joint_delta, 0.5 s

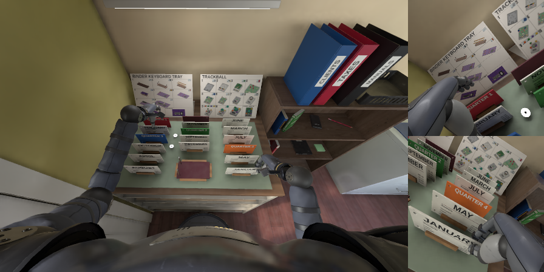R joints -22 12 11 126 25 -69 2, 378 -263 86, 0 18 -98, 100 -1 0, 1, tips 15 39 124, 22 53 126, 4 55 125, -13 49 122, -28 51 110. L joints 22 23 -13 99 16 -69 16, 620 255 174, 17 0 -98, -98 1 -17, 96, tips 15 19 119, 21 -113 120, 4 -114 121, -13 -114 117, -28 -111 98. Torso joints 865. Base. Head 0 54. Camera 123 0 716, 58 0 -81, 0 -100 0

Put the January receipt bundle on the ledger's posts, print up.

R535520510560511409538499t501514495i499492496m501496498r500499500l500500500 L501500500499500500500500t500500500i500500500m500501500r500500500l500501500 B500500500
